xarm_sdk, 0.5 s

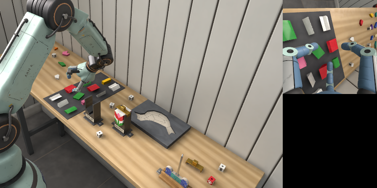R 421 230 82, -19 58 -79, 70 65 30, 66, tips 0 -41 143, 35 20 143, -35 20 143. Base. Camera -158 -640 820, 62 50 -61, 67 -74 8
arm.set_servo_cartesian([420.8, 230.4, 81.8, 159.2, -32.0, 144.3])
arm.set_gripper_position(392)
arm.move_thumb(0.0, -41.1, 143.4)
arm.move_index(35.3, 20.2, 143.1)
arm.move_middle(-35.3, 20.1, 143.1)
base.move(0.0, 0.0, 0.0)

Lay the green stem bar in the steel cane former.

arm.set_servo_cartesian([422.1, 230.0, 44.9, 159.2, -32.0, 144.3])
arm.set_gripper_position(395)
arm.move_thumb(0.0, -41.2, 143.4)
arm.move_index(35.7, 20.3, 143.2)
arm.move_middle(-35.7, 20.2, 143.2)
base.move(0.0, -0.1, 0.0)
